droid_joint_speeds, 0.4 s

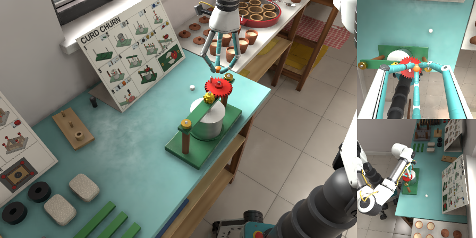R joints 67 86 -58 125 -88 97 5, 341 -342 1020, 1 -1 -100, -82 -57 -1, 12, tips 0 -12 198, 10 6 199, -12 7 199. Torso joints 389. Base. Camera 370 333 1556, 9 -64 -76, -99 -14 0

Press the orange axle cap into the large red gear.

[-0.03, -0.03, 0.00, 0.12, -0.03, -0.01, 0.14, 1.00, 0.000, 0.000, 0.000, -0.002, 0.001, -0.003, 0.000, 0.000, 0.000, 0.000, 0.000, 0.000, 0.000]
